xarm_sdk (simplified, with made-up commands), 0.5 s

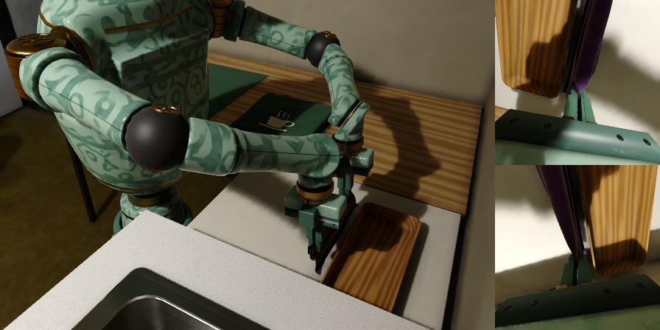R 546 -44 863, 12 0 -99, 99 7 12, 4. L 531 151 863, 10 1 -99, -99 -7 -10, 4. Base. Camera 748 -608 1455, -45 69 -56, 83 55 0
right.set_servo_cartesian([546.0, -43.5, 863.2, 173.0, 0.3, 93.7])
right.set_gripper_position(34)
left.set_servo_cartesian([530.7, 151.2, 862.9, -174.1, 0.4, -85.9])
left.set_gripper_position(28)
base.move(0.0, 0.0, 0.0)

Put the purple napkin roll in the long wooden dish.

right.set_servo_cartesian([610.4, -56.0, 852.7, 163.4, 0.7, 93.9])
right.set_gripper_position(42)
left.set_servo_cartesian([596.0, 139.9, 851.2, -164.5, 0.4, -85.7])
left.set_gripper_position(41)
